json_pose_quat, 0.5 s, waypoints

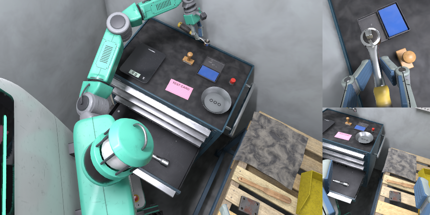R 393 -233 776, 48 73 -50, 82 -57 -5, 116. L 596 570 524, 32 -46 -82, -82 -57 0, 16. Base. Camera 137 -159 1402, 17 40 -90, 96 -26 7
{"right": {"position": [0.393, -0.233, 0.776], "rotation": [0.251, -0.774, -0.388, -0.434], "gripper": 0.116}, "left": {"position": [0.596, 0.570, 0.524], "rotation": [0.137, 0.847, -0.441, 0.262], "gripper": 0.016}, "base": [0.000, 0.000, 0.000]}

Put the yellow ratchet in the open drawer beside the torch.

{"right": {"position": [0.392, -0.233, 0.776], "rotation": [0.251, -0.773, -0.388, -0.435]}, "left": {"position": [0.554, 0.406, 0.529], "rotation": [0.121, 0.870, -0.390, 0.275], "gripper": 0.000}}
